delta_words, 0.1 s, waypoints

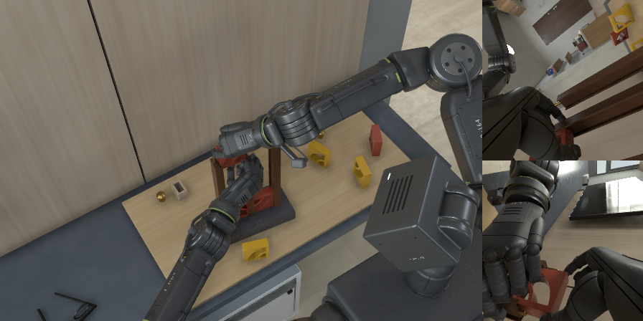R -71 982 764, -27 75 61, -92 -1 -39, 37, tips 13 5 105, 13 72 105, 5 38 53, -9 36 47, -18 35 43. L -47 1039 765, -14 3 99, -95 26 -15, 21, tips 13 -16 105, 12 -63 106, 5 -36 62, -9 -34 55, -18 -33 50. Base. Camera 1304, -4 80 59, 100 5 0

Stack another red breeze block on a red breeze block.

R right 0 tipright 1 close 15t500510499i500491500m500500501r501499500l500500500 L right 1 tipaway 0 open 1t500501500i500500500m500500500r500500499l500500500 B500500500
